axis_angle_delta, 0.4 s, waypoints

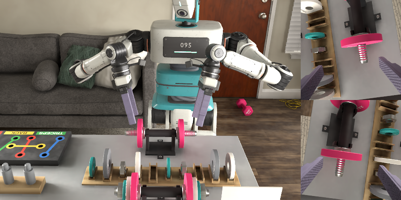R 479 -195 157, 22 26 -94, 97 7 25, 121. L 470 51 155, 27 -21 -94, -96 -7 -26, 123. Base. Camera 1555 -28 752, -90 -8 -43, -9 100 0

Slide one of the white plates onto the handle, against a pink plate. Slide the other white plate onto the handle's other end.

right position: 12.1 -0.5 1.6; rotation: -0.08 -0.99 0.09 2.7; gripper: 11.4
left position: 9.7 12.3 0.2; rotation: -0.28 -0.96 0.07 2.6; gripper: 11.6
base: 0.0 0.0 0.0
